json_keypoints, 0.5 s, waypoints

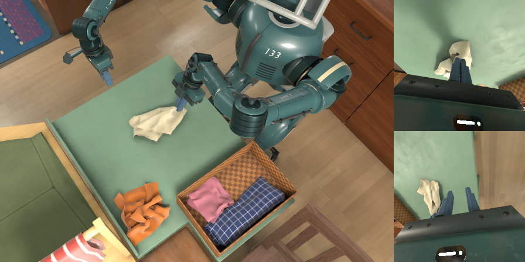R 518 -271 111, 0 26 -97, -1 -97 -26, 29. L 363 -72 45, 41 0 -91, 0 100 0, 2. Base. Camera 734 437 1212, -28 -31 -91, -79 61 4
{"right": {"points": [517.8, -301.5, 226.7, 518.3, -247.2, 117.0, 517.8, -294.4, 104.5]}, "left": {"points": [313.8, -71.6, 154.3, 363.3, -60.8, 45.0, 363.4, -82.7, 45.0]}, "base": [0.0, 0.0, 0.000]}

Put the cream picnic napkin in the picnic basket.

{"right": {"points": [517.7, -301.6, 226.7, 518.2, -247.3, 116.9, 517.7, -294.5, 104.4]}, "left": {"points": [317.3, -70.9, 166.9, 359.9, -50.2, 54.5, 360.1, -93.4, 55.0]}}
